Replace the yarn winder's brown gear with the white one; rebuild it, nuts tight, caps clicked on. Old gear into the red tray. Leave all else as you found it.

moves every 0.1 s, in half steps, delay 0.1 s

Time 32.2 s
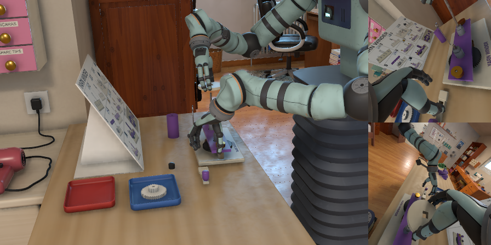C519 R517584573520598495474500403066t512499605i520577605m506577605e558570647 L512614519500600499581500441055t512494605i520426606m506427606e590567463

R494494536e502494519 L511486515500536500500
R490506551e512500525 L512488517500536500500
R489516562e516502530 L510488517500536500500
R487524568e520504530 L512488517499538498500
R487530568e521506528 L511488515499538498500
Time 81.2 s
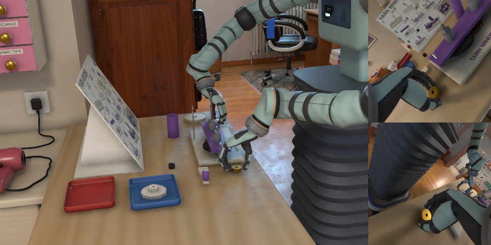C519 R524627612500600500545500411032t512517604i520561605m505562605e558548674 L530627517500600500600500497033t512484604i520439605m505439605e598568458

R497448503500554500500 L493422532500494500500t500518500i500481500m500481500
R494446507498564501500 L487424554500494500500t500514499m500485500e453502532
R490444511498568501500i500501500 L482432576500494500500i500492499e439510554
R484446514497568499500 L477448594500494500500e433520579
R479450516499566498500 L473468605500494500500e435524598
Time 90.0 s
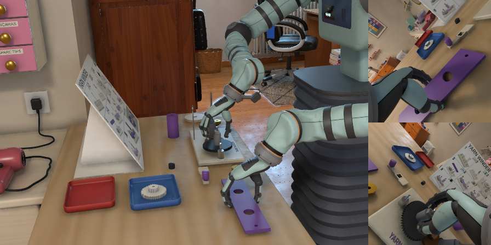C519 R520617547500600500401500486038t513514604i520564605m505564605e545557624 L529629474500600500600500509048t514490605i520430605m505430605e619565450

Rt500504500i500495500m500495500
Rt500504500i500495500m500495500
Rt500504500i500495500m500495500 Lt500471493m500512498
Rt500504500i500495500m500495500
Rt500504500i500495500m500495500
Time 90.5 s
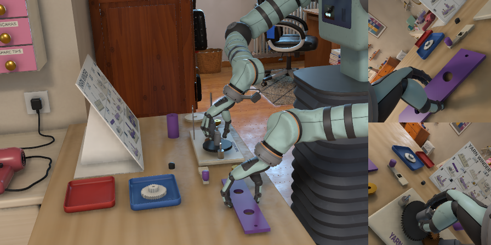C519 R520617547500600500401500486025t513519604i520557605m505557605e545557624 L529629474500600500600500509048t513490605i520430605m505430605e619565450

Rt500504500i500495500m500495500
Rt500504500i500495500m500495500
Rt500504500i500494500m500497500
Rt500501500i500499500m500499500
Rt500507498i499496498m500496498
Rt501513496i498493497m500493497
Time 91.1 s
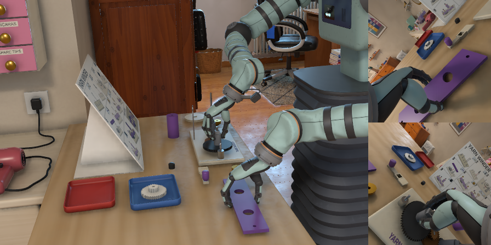C519 R519617547500600500401500486016t513523605i521552606m505553606e545557624 L529629474500600500600500509048t512490605i520430605m505430605e619565450

Rt502517494i498491496m499491495
Ri498491497m499492496
Rt502517495i498490497m499491496
Rt501516495
hold
hold
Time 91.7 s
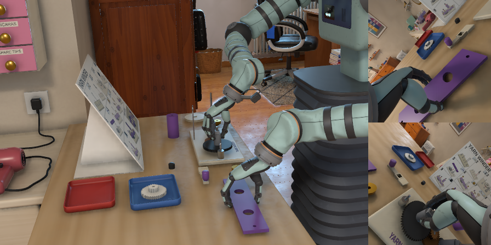C519 R520617547500600500401500486014t513525604i520552605m505551605e545557624 L529629474500600500600500509048t512490605i520430605m505430605e619565450

R503482503t501514496i499491497m500493498 L501500502t502478496i499512499m500509499
R503464503t501511497i499492498m500494498 Lt501492500i500504500m500503500
R503452501e486478504 Lt500501500i500499500m500499500
R503446501t501512497i498491497m500493497 Lt500501500i500498500m500498500
R501442502t501513496i498490497m500492497 Lt500501500i500497500m500497500
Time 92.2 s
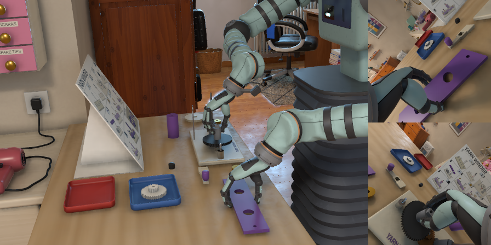C519 R520611547500600500401500486014t513525604i520552606m505552606e544555625 L529629474500600500600500509050t512492605i520429605m505430605e619565450

R501444502 L503498501t500501500i500497500m500497500
R501454502t501515495 L503480503t500506499i500494500m500493500
R495464504 L502458508t500511499i500489499m500489500
R484464507t501517494i499490496m500492496 L498442525t500507500i500494500m500493500
R472464515 L496438548500502500500i500499500m500498500
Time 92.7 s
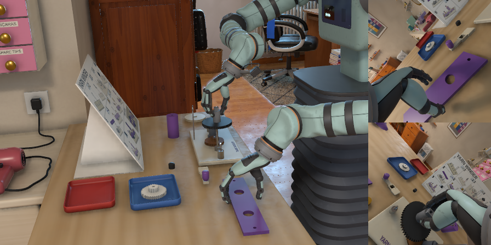C519 R519598548500600500401500486014t513525604i520551606m505551605e541550626 L529625474500600500600500509063t512497604i520422605m505422605e619564448

R462462526i498490496 L493442571500504500500t500499500m500502500e469502505
R454458539i498491497m500493497 L490446588
R453462552e490468546 L490454599500502500500
R455470560e496470553 L489460602500504500500
R460478567 L489464602
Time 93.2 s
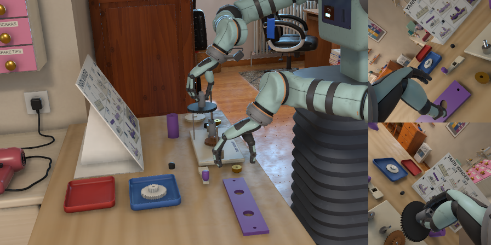C519 R508588556500600500401500486014t512525604i520551605m505551605e538542634 L527611494499600500600501507067t512500604i520421605m505421605e611566452

R464484569 L489468602500502500500
R467492572 L490472603500504500500
R470498573 L489474606
R472504572 L488478604502502499500e439522574
R475510575 L488480604500504500500e443514577
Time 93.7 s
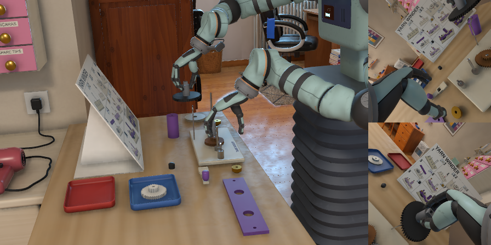C519 R497586575500600500401500486014t512525604i521551605m506551605e541539651 L523603522500600500600500504067t512500604i520421605m505421605e595575469

R477516574t503517495 L488484604500504500500e450512582
R478520572 L490490603e454508583
R481526568 L492498594500502500500
R482532566 L493506580
R484542562 L496516554501502502500
